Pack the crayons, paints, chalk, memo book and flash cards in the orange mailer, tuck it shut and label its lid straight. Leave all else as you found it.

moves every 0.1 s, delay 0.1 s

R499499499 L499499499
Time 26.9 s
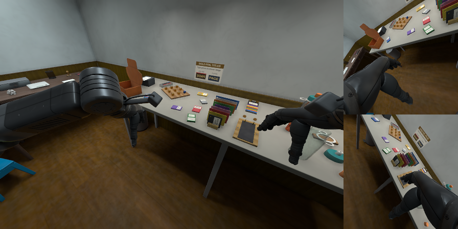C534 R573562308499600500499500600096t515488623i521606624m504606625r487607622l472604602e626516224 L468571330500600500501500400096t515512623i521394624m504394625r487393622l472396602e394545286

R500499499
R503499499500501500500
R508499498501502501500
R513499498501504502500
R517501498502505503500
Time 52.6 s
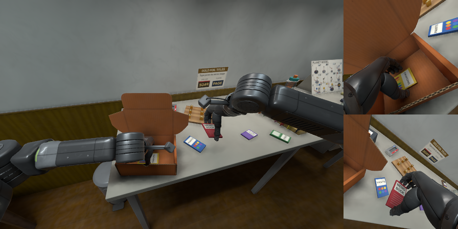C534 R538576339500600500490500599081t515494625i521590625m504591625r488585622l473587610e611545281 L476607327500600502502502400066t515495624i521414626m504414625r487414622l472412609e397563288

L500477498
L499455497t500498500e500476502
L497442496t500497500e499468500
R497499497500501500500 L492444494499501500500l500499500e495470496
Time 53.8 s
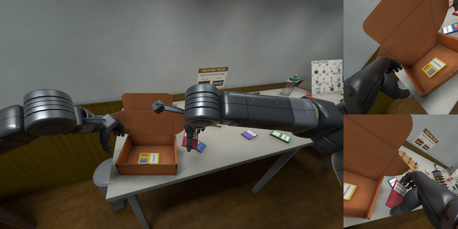C534 R513578327500600501526499596081t515494625i521590625m504591625r488585622l473587610e586535295 L445579324500600501485501401064t515493624i521414626m504414625r487413622l473414610e373553263

R442505494501513500500e428469502 L444495512500509500500
R442505498501511500500e429486502 L444495514500509500500l499498499
R442505503501508500500 L445494515500509501500l499498499
R446505505500505500500 L445495514500509501500
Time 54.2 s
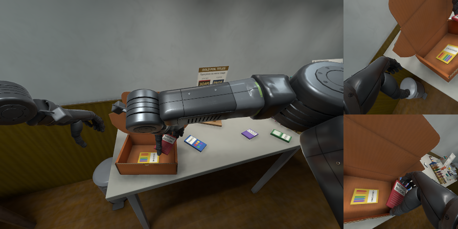C535 R491579324501600502544498590081t515494625i521590625m504591625r488585622l473587610e558522297 L423577328501600501473501404064t515493624i521414626m504414625r487413622l474416611e367554248

R465505504e461514502 L445496514499510501500l500498499
R486501501 L448495513500509501500
R500499500501500501500 L467496509
Ll499496499
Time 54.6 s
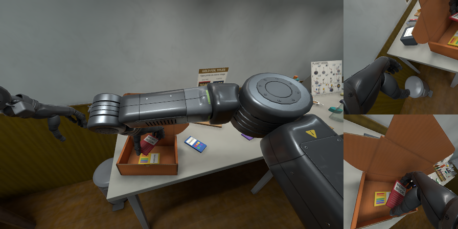C534 R476582326502600501548498587081t515494625i521590625m504591625r488585622l473587610e543527298 L399576335501600500460500408064t515493624i521414626m504414625r487413622l474418611e366555244

hold
R501498499 L501498499500500500500
Ll499497499
hold
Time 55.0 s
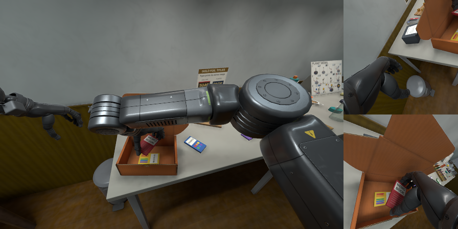C534 R476582326502600502549498587081t515494625i521590625m504591625r488585622l473587610e542527298 L397576335500600500460500408064t515493624i521414626m504414625r487413622l474417611e366555245

hold
hold
R503499499 L502498499
hold
L502498499
